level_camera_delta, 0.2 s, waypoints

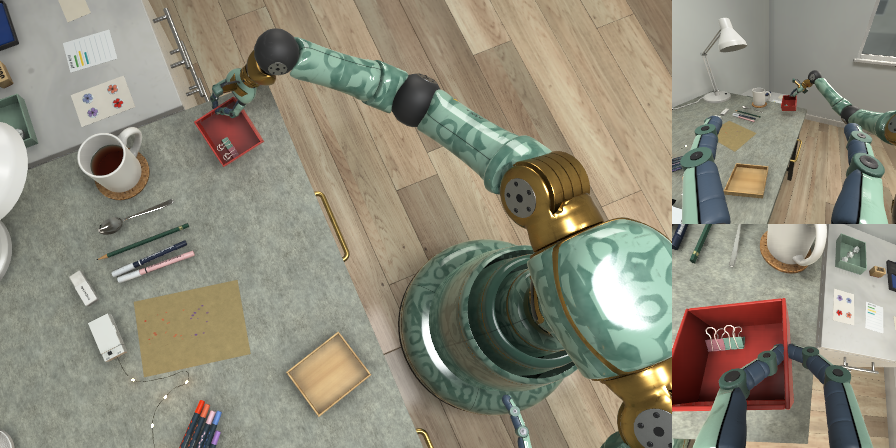R -201 943 425, -64 74 -19, -54 -26 80, 0, tips 0 -3 96, 0 5 96. L 157 707 -71, -65 7 76, 76 0 65, 83, tips 0 50 96, 0 -49 97. Camera 1047, 0 97 23, 100 0 0

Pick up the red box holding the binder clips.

R506489456510485504500t500520485i500472478 L500500500500500500500
